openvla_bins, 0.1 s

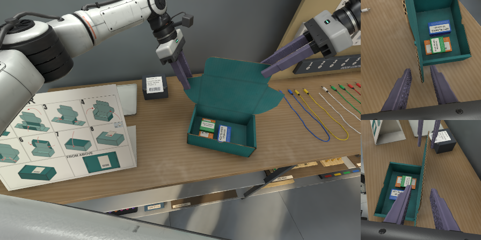R 261 -157 470, -62 36 70, 25 -75 61, 40. L 30 -144 585, 41 65 64, -26 76 -60, 40. Base. Head 10 52. Camera 556, 0 -62 -79

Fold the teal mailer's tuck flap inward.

128 128 128 128 128 128 0 128 128 128 128 128 128 1 128 128 128 128 128
